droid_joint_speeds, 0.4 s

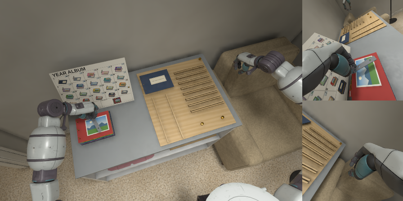R joints 151 64 -103 96 77 -65 28, 845 -426 173, 4 -12 -99, 100 8 3, 13, tips 21 42 154, 30 75 154, 6 75 154. L joints 123 70 -72 81 118 -82 -57, 756 488 123, 1 -1 -100, -36 93 -2, 0, tips 21 -49 154, 30 -65 154, 5 -69 156. Torso joints 241. Base. Camera 320 239 1080, 43 -9 -90, -22 -98 0

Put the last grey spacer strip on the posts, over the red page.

[0.01, 0.00, 0.01, 0.00, 0.01, -0.01, 0.00, 0.89, 0.000, 0.000, 0.000, 0.000, 0.000, 0.000, 0.000, 0.000, 0.000, 0.09, -0.06, -0.07, -0.56, 0.12, -0.53, -0.80, 1.00, 0.000, 0.000, 0.000, 0.000, 0.000, 0.000, 0.000, 0.000, 0.000, -0.006, 0.000, 0.000, 0.000]
